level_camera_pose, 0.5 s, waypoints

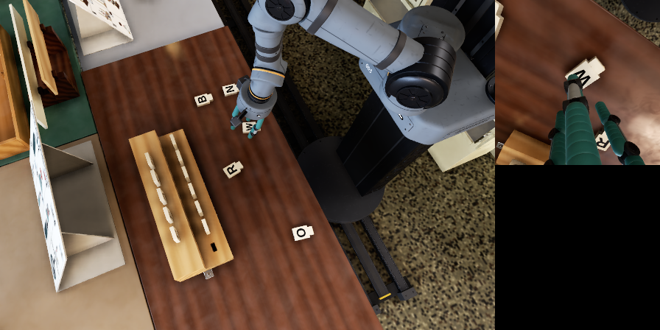R -1 963 519, -19 98 3, 98 19 10, 54. Base. Camera 1013, 1 93 37, 100 -1 0
R500741380481598503598519510054 B500500500

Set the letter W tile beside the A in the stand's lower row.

R501744384500600500600500506054
